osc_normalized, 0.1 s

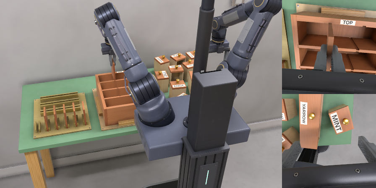R 320 -257 245, 0 0 -100, 1 -100 0, 110. L 518 255 201, 0 0 -100, -1 -100 0, 8. Base. Camera -1039 509 1147, 78 -21 -59, -26 -97 0

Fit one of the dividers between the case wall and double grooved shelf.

[0.000, 0.000, 0.000, 0.000, 0.000, 0.000, -1.00, 0.000, 0.000, -0.023, 0.000, 0.000, 0.000, 1.00, 0.000, 0.000, 0.000]
